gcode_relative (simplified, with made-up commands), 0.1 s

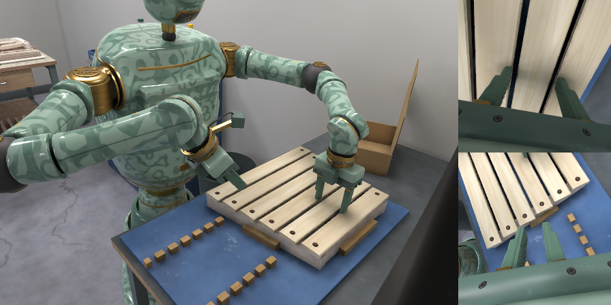R 483 -132 209, 16 59 -79, 95 -32 -4, 24. L 597 117 79, 0 0 -100, 100 -7 0, 64. Base. Camera 867 -571 605, -59 64 -49, 72 69 2

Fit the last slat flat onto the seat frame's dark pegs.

T2 G91 G1 X-1.8 Y1.1 Z9.9 A-0.5 B0.0 C0.3 S63.9
